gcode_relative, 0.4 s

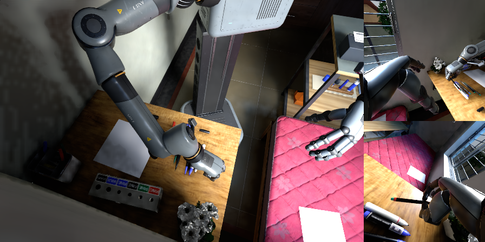R 512 -229 76, 3 -3 -100, 58 81 -1, 0, tips 18 36 107, 25 57 108, 6 44 68, -13 41 61. L 522 45 265, -21 -60 -77, -83 52 -18, 96, tips 17 13 122, 29 -106 123, 6 -107 125, -18 -107 121. Base. Camera 686 -356 754, -50 10 -86, 21 98 -1

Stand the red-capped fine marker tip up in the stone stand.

T1 G91 G1 X6.6 Y-43.7 Z28.9 A-5.1 B-14.8 C-1.2 S0.0
